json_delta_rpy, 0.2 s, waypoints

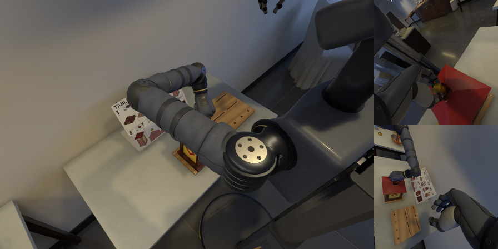R 481 -252 1458, 0 0 -100, 57 82 0, 20, tips 15 30 124, 21 64 126, 4 65 125, -12 65 121, -27 67 109. L 406 94 1089, -1 0 -100, 97 -23 0, 21, tips 17 -28 124, 23 -65 125, 5 -64 125, -10 -43 56, -21 -42 51. Base. Camera -34 435 1795, 52 -32 -79, -53 -85 0

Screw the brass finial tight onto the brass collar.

{"right": {"position": {"x": -0.1, "y": 1.3, "z": 1.1}, "rotation": {"roll": 0.0, "pitch": -0.1, "yaw": 0.0}, "grip": 0.20, "thumb": {"thumb_x": 0.0, "thumb_y": 0.1, "thumb_z": 0.0}, "index": {"index_x": 0.0, "index_y": 0.1, "index_z": 0.0}, "ring": {"ring_x": 0.0, "ring_y": 0.1, "ring_z": 0.0}}, "left": {"position": {"x": 0.6, "y": 1.0, "z": -0.1}, "rotation": {"roll": 0.4, "pitch": -0.2, "yaw": -9.8}, "grip": 0.07, "thumb": {"thumb_x": -0.1, "thumb_y": -28.9, "thumb_z": -11.0}, "index": {"index_x": -1.1, "index_y": 15.0, "index_z": -5.0}, "middle": {"middle_x": 0.1, "middle_y": 14.0, "middle_z": -6.1}, "ring": {"ring_x": -0.2, "ring_y": 0.5, "ring_z": 0.5}, "little": {"little_x": 0.4, "little_y": 0.0, "little_z": 0.0}}}
